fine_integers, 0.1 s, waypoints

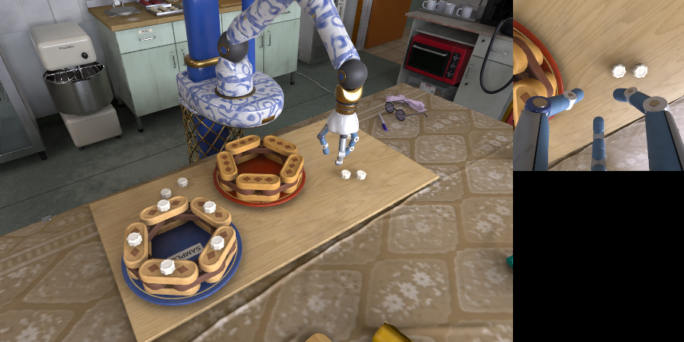R 571 36 117, -1 -1 -100, 94 34 -1, 50, tips 0 -33 147, 28 17 147, -29 17 147. Base. Camera 1100 -638 706, -64 45 -62, 58 81 -1
57074,3586,11742,-17980,-25748,156,4990,0,-3291,14655,2825,1656,14662,-2866,1674,14655,0,0,0

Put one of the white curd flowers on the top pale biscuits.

59201,8360,9759,-18628,-25294,158,4346,0,-2944,14592,2430,1422,14549,-2422,1390,14543,-22,4,0
